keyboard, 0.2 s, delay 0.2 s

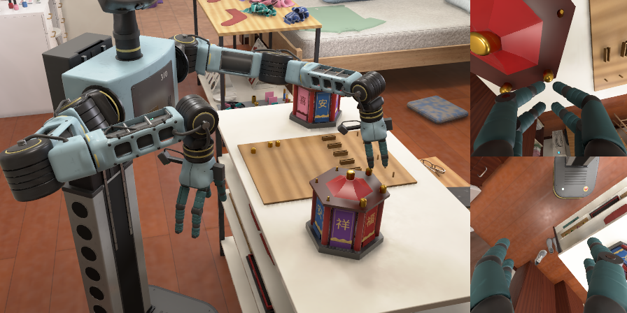R -79 665 891, 0 100 0, 40 0 92, 112, tips 19 -66 131, 19 66 131, -19 66 131, -19 -66 131. L 380 763 1243, 23 97 -3, 14 0 99, 10, tips 19 13 130, 19 -13 131, -19 -12 131, -19 12 131. Base. Camera 979, -1 51 86, 100 1 0

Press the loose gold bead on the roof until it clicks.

L> f3 x10 thumb 0 -2 0 index 0 2 0 middle 0 2 0 ring 0 -2 0
